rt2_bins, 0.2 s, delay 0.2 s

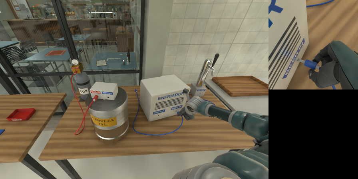R 286 -667 56, 54 15 -83, -35 -85 -39, 0, tips 13 42 121, 15 63 125, 7 45 62, -10 43 56, -22 42 51. Base. Head -44 36. Camera 113 -69 667, 58 -56 -59, -70 -72 0

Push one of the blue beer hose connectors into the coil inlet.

0 127 125 125 128 128 128 255 130 129 128 128 124 127 128 128 135 129 125 135 128 126 134 128 128 128 128 128
